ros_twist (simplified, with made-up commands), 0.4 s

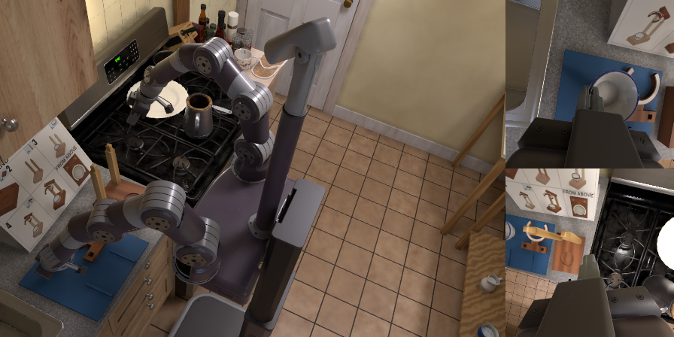R 525 -212 1236, 38 16 -91, 41 -91 1, 0. L 524 288 1005, 42 -12 -90, 2 -99 14, 6. Base. Camera -175 718 2355, 16 -63 -76, -91 -39 13

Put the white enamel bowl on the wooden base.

right_twist: {linear: {x: 0.001, y: -0.002, z: -0.001}, angular: {x: 0.00, y: 0.00, z: 0.00}}
right_gripper: {position: 0.000}
left_twist: {linear: {x: -0.061, y: -0.221, z: 0.018}, angular: {x: 0.00, y: 0.00, z: 0.00}}
left_gripper: {position: 0.000}
cmd_vel: {linear: {x: 0.000, y: 0.000}, angular: {z: 0.000}}
